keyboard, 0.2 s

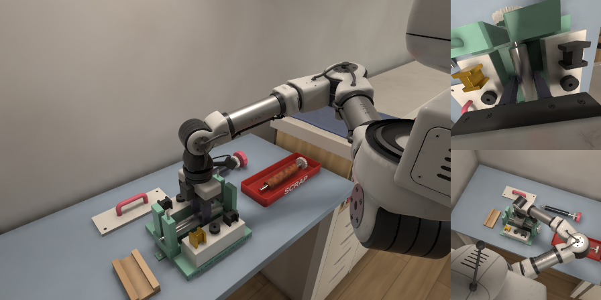R -60 497 529, 0 100 0, 65 0 -76, 34. Base. Camera 555, 0 50 87, 100 0 0

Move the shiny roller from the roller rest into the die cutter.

> z13
